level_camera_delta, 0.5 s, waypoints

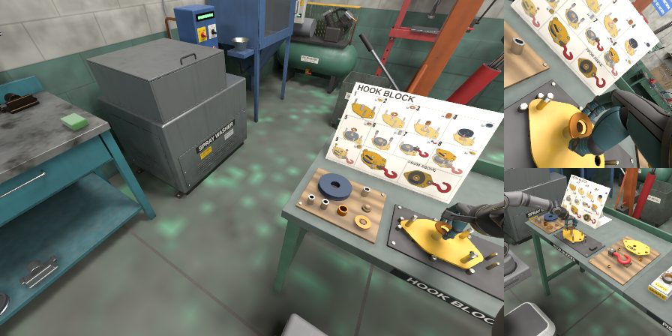R 514 504 295, 0 100 0, 57 0 82, 40, tips 13 11 105, 20 64 105, 5 63 105. Base. Camera 571, 0 69 72, 100 0 0

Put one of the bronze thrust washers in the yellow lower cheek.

R503514503500500500485t501512498i499494499m500494499 B500500500
